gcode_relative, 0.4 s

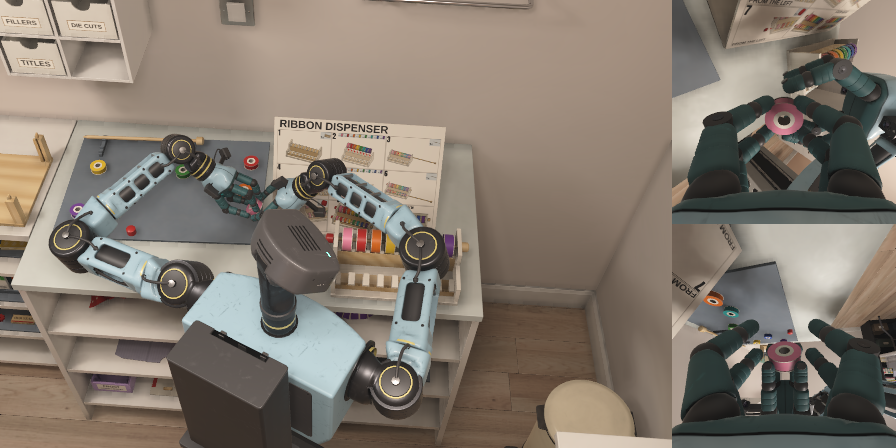R 398 261 159, -20 64 -74, -96 -29 1, 50, tips 19 -33 131, 19 33 131, -19 33 131, -19 -33 131. L 388 292 173, 21 -70 -68, 20 -65 73, 19, tips 19 17 130, 19 -18 130, -19 -18 131, -19 18 131. Base. Camera -566 -425 1544, 57 29 -77, 48 -88 2

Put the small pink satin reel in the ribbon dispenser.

T1 G91 G1 X0.0 Y0.0 Z0.0 A0.0 B0.0 C0.0 S50.4
T2 G91 G1 X0.9 Y-1.7 Z0.0 A-0.1 B0.0 C0.0 S4.1
